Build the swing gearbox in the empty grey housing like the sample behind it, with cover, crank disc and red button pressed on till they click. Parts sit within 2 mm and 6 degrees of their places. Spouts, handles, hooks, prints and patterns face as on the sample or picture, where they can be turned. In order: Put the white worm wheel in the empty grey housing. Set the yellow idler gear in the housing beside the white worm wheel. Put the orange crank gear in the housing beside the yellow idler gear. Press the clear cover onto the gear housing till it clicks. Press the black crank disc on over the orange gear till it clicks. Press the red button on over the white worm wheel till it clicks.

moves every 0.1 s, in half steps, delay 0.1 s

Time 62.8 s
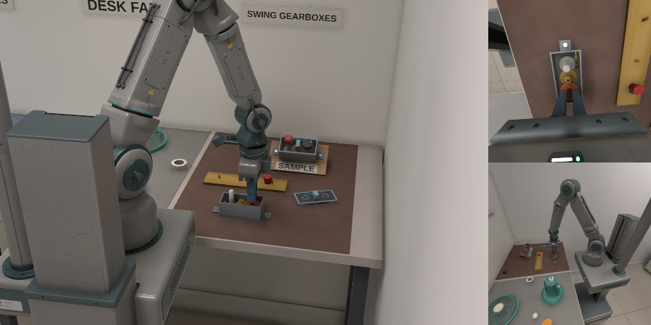C529 R509705572499600500520500598010e474567553

hold
hold
R500494500
R500484500
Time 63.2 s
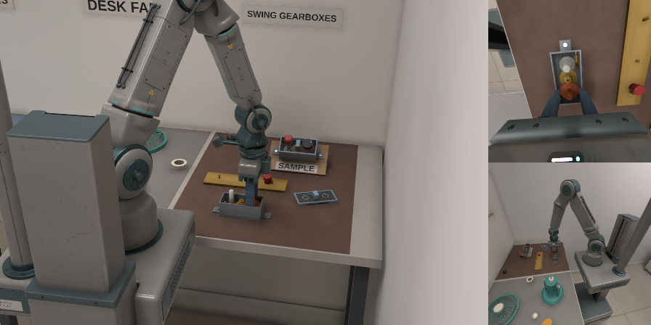C529 R509705572499600500520500598036e474567553

R509472504
R528462511500496500500
R555464523500488500500
R583478534499480497500
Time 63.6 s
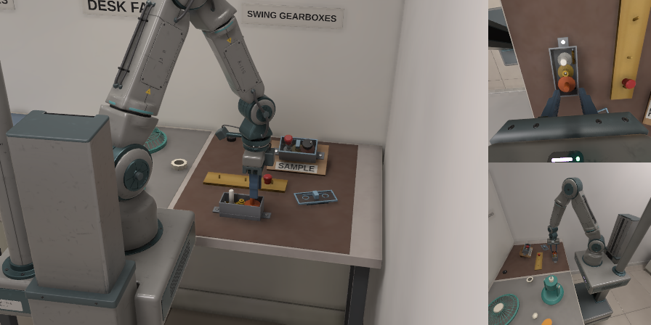C529 R512699574500600500519500598036e472565551

R600494541499476497500
R607506545500472500500
R605512545500472500500
R602518541500472500500
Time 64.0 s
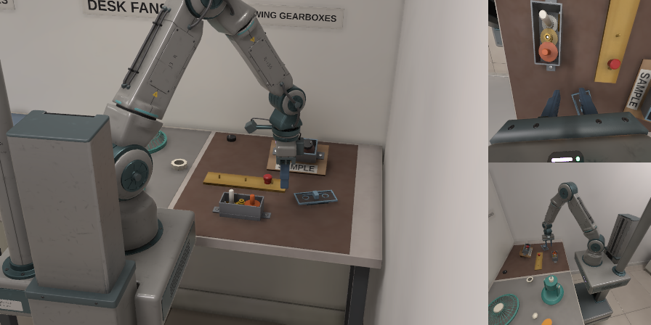C529 R532699582500600500501500600036e480571554

R589522536501476498500e563552516
R572526530501484498500e554548510
R550526521501490498500e539540511
R527524513501494498500
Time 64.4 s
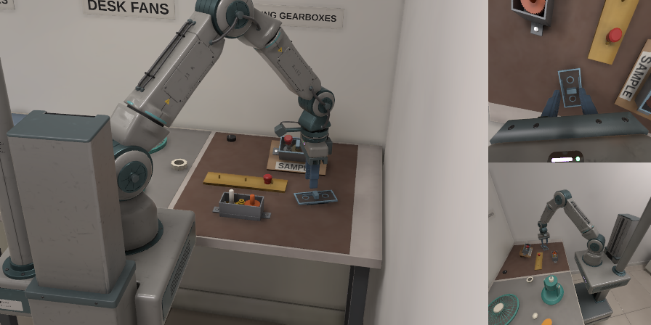C529 R549703588500600500487500599036e492581558

R511516504
R504506501500498500500
hold
R500500500
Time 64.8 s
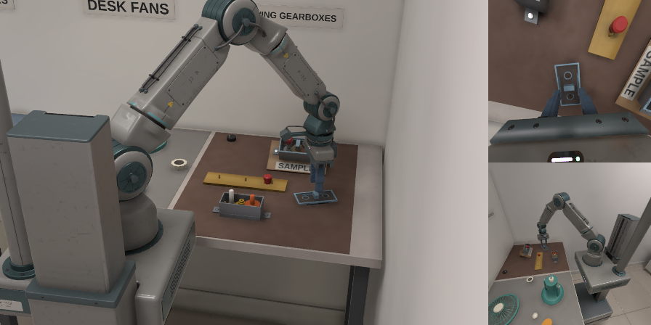C529 R552706589500600500484500599036e496585559

hold
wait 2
R498508499
R499518497
R499528497
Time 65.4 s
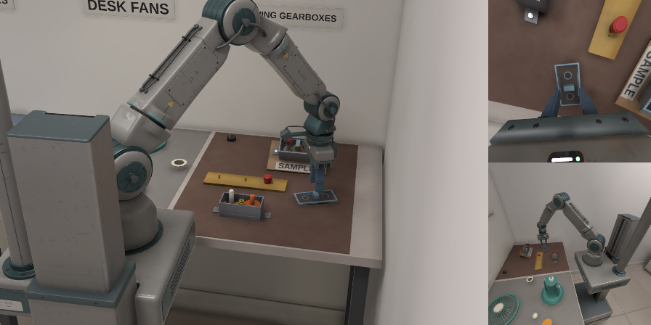C529 R552706589500600500484500599036e496586559

R501532498
R501526498
R500518500
hold
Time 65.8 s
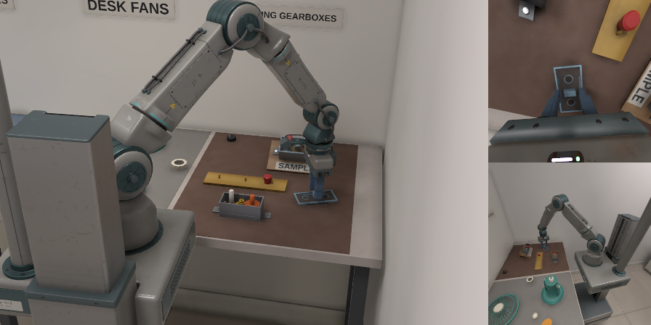C529 R551712589500600500484500599036e498589560

hold
R500500500
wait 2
R500500500500500500464
hold
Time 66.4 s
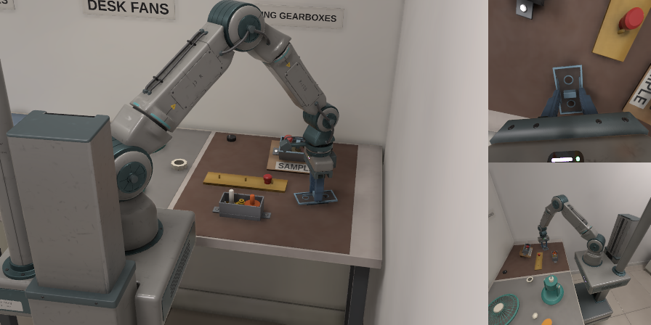C529 R552713589500600500484500599036e498589561

hold
hold
R500494500
R500484500
R489468496500502500500
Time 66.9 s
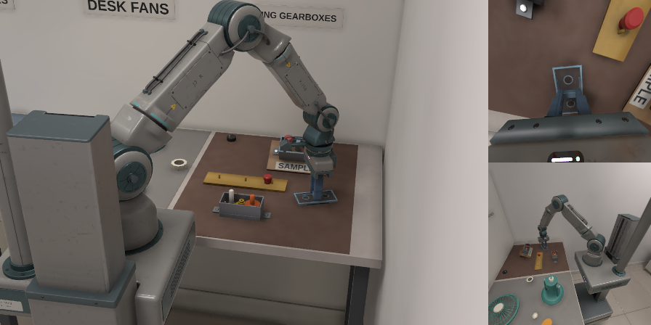C529 R552713589500600500484500599022e498589561

R472454489500506500500
R447446482500512500500
R422448474500516500500
R403456469500522500500
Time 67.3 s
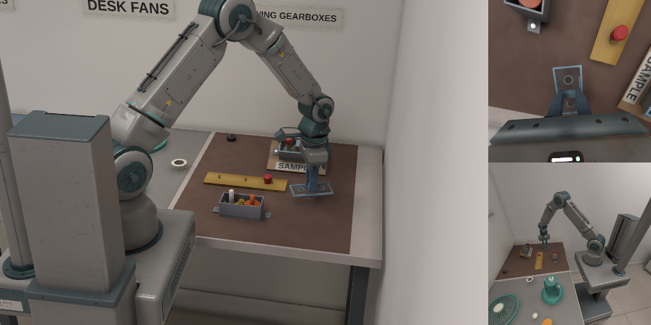C529 R546705587500600500488500599022e492582558

R393462465502524501500
R392468463499526502500
R392474463499526502500
R398482465499524502500
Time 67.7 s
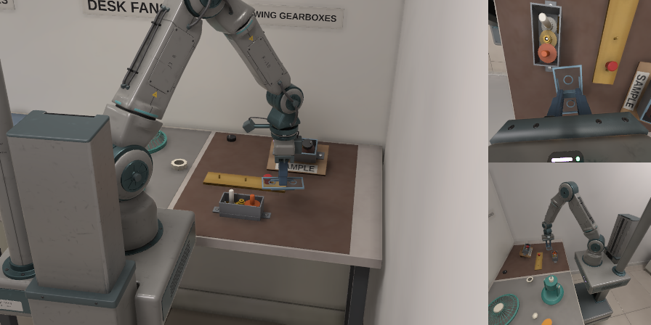C529 R526697580501600501504499600022e477569552

R407490469500518500500
R424500475500514500500
R443508482499510502500
R466512489499506502500
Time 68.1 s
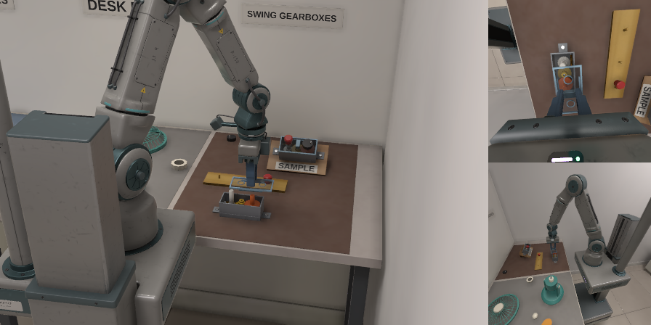C529 R507694574501600501518499598022e465562547

R485512494
R494510498
hold
hold
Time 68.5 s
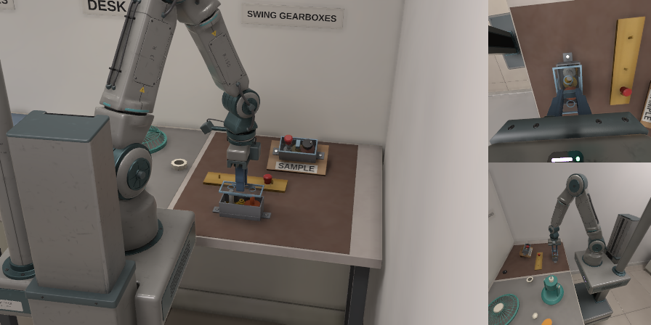C529 R502697573500600500521500598022e464562548

hold
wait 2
R501504503
R502508505
R501510503
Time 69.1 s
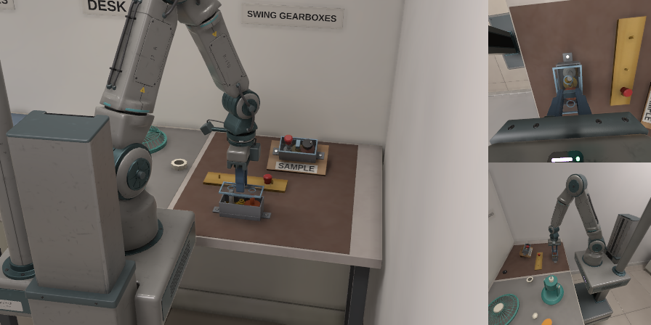C529 R502697573500600500521500598022e465562548

R500510500
R498512499
R500516500
R502516501
